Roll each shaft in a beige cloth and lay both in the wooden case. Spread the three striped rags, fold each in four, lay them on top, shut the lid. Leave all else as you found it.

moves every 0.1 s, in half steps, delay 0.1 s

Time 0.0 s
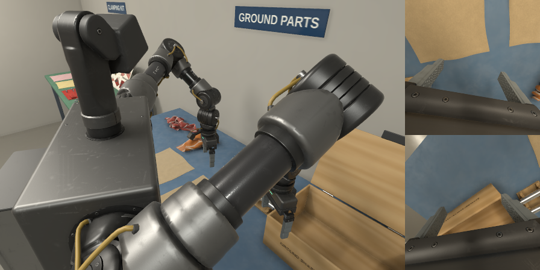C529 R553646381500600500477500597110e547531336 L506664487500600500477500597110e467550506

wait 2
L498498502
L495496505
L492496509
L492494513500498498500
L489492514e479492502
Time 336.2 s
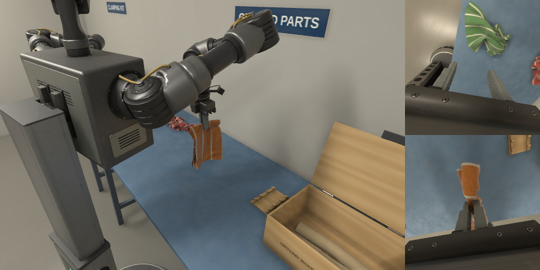C529 R502618478508599506560500420008e542522444 L371622567500600499576500565061e315542552

hold
hold
hold
hold
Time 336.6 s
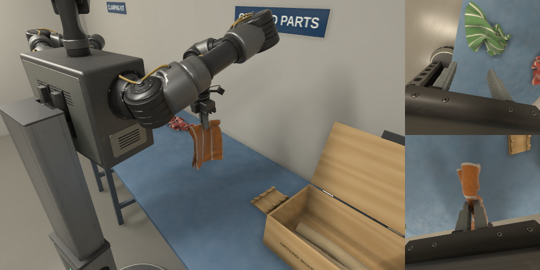C529 R503618478508599506560500420008e542522444 L371622567500600499576500565061e315542552

hold
hold
hold
hold
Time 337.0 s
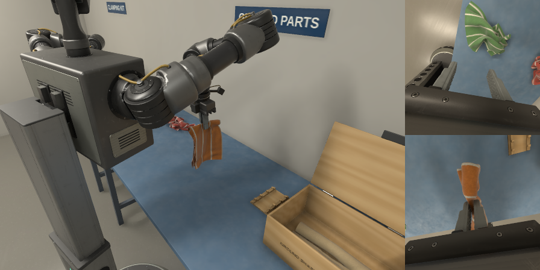C529 R503618478508599506560500420008e542522444 L371622567500600499576500565061e315542552

hold
hold
hold
hold
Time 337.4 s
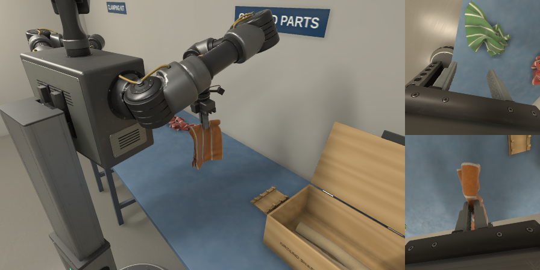C529 R503618478508599506560500420008e542522444 L371622567500600499576500565061e315542552

hold
hold
hold
hold
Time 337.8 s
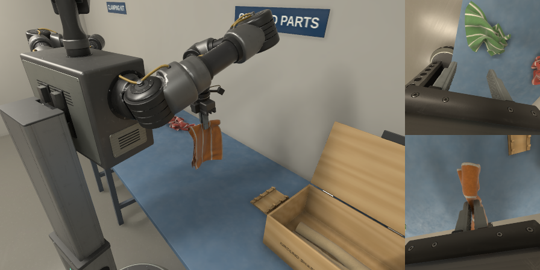C529 R503618478508599506560500420008e542522444 L371622567500600499576500565061e315542552

hold
hold
hold
hold
R514498492502500498500
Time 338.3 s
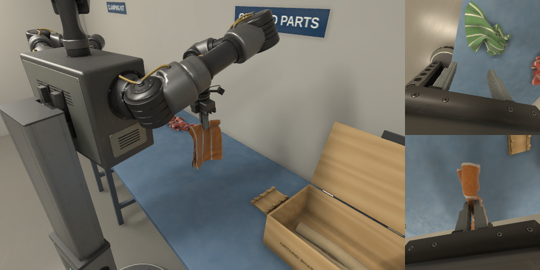C529 R503618478508599506560500420008e542522444 L371622567500600499576500565061e315542552

R527496483503500496500
R548492472505500495500
R561490464505500493500
R577488455508500489500e538492423
